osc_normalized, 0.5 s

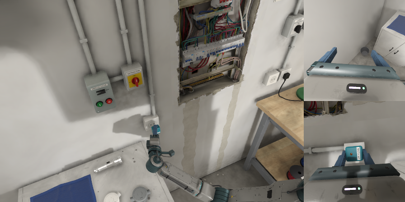R 764 -453 161, 34 -94 0, 0 0 -100, 49. L 504 707 521, 76 12 -64, -6 -97 -25, 110. Camera 414 234 1103, 33 -65 -68, -92 -38 -9

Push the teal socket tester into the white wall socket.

[0.046, -0.040, 0.000, 0.000, 0.000, 0.000, 0.29, -0.001, 0.000, 0.000, 0.000, 0.000, 0.000, -1.00]
